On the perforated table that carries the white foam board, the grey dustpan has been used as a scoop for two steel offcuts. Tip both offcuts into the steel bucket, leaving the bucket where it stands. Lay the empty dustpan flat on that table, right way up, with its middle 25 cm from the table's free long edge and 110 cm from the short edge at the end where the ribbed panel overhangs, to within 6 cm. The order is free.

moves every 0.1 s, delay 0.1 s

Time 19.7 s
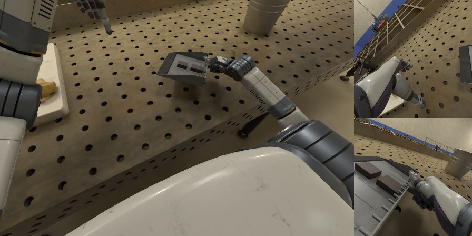C557 R540612395468591528509473596000t565596579i519529574m505530570r491528564l479530561e605596295 L443541365500600500546500411096t515512623i521394624m504394625r487393622l472396602e417545291

R500474499500500504500e500478500 L500476498e500477500
R500470499e500477501 L500474498e501475500
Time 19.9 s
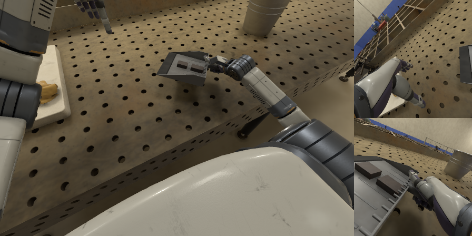C557 R540612395468591528509473596000t565596579i519529574m505530570r491528564l479530561e605596295 L443541365500600500546500411096t515512623i521394624m504394625r487393622l472396602e417545291

R500471499e500478501 L500474499e501475500
R500476499e500480500 L500478499e501479500
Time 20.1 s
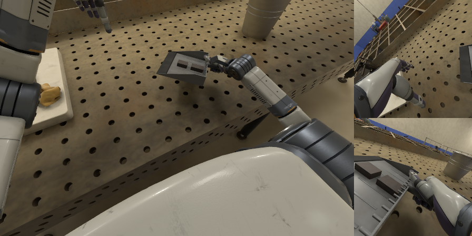C557 R540611395467590528509474596000t565596579i519529574m505530570r491528564l479530561e605595296 L443540365500600500546500411096t515512623i521394624m504394625r487393622l472396602e417544291

R500480498e499482499 L500481499e500482500
R500478499e499481499 L500481499e500481500
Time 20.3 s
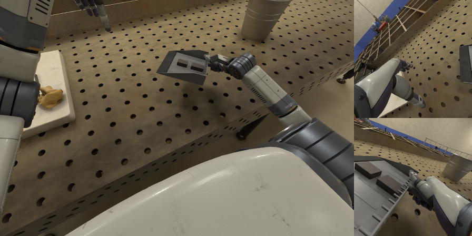C557 R540610395467590528509474596000t565596579i519529574m505530570r491528564l479530561e605595296 L443540365500600500546500411096t515512623i521394624m504394625r487393622l472396602e417543291

R500477499e499480499 L500480499e500480500
R500476499e499479500 L500479499e500479500
